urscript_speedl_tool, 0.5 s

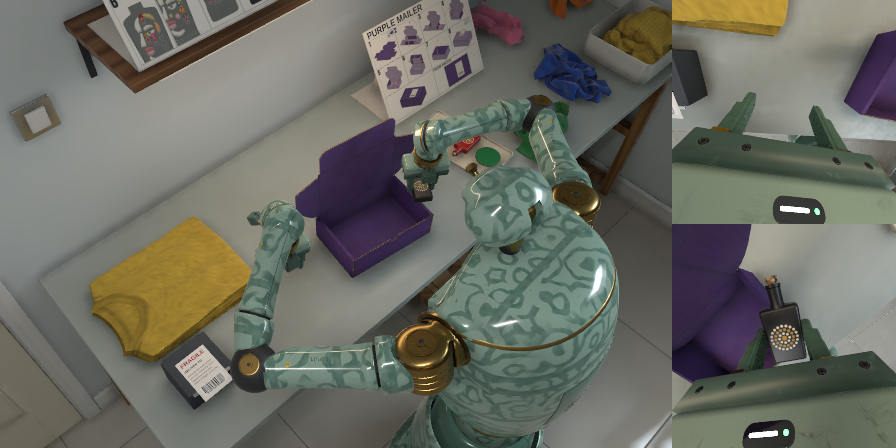R 222 1288 1088, 0 99 13, 99 -1 14, 47. L -118 1249 799, -5 100 7, 83 0 56, 75. Base. Camera 1422, 0 80 60, 100 0 0

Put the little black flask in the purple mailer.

speedl(in_tool([-0.100, -0.243, -0.006, 0.08, 0.02, -0.62]), a=5) # right
rq_move(169) # right
speedl(in_tool([0.000, 0.000, 0.000, 0.00, 0.00, 0.00]), a=5) # left
rq_move(80) # left
set_base([0.000, 0.000, 0.000])
